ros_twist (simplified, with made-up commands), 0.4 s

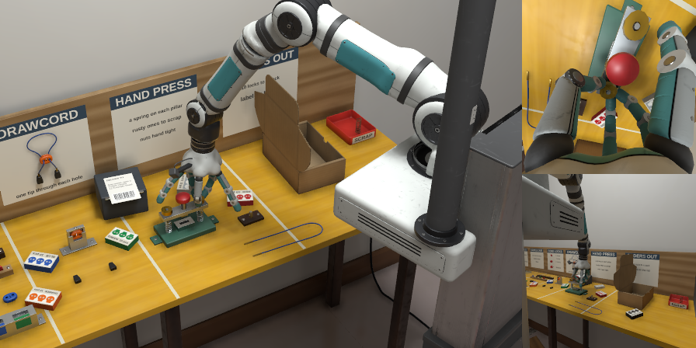R 654 142 89, 3 10 -100, 66 -75 -5, 20, tips 0 -21 144, 96 -31 142, 11 13 146, -6 14 145, -99 -32 140. Base. Camera -624 1204 1370, 57 -57 -59, -71 -71 0

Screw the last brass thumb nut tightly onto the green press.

twist: {linear: {x: -0.001, y: 0.001, z: -0.001}, angular: {x: 0.01, y: 0.05, z: -0.37}}
gripper: {position: 0.004}
thumb: {thumb_x: 0.000, thumb_y: 0.000, thumb_z: 0.000}
index: {index_x: -0.010, index_y: 0.004, index_z: 0.005}
middle: {middle_x: 0.000, middle_y: 0.000, middle_z: 0.000}
ring: {ring_x: -0.005, ring_y: -0.003, ring_z: -0.001}
little: {little_x: 0.004, little_y: 0.001, little_z: 0.003}
cmd_vel: {linear: {x: 0.000, y: 0.000}, angular: {z: 0.000}}
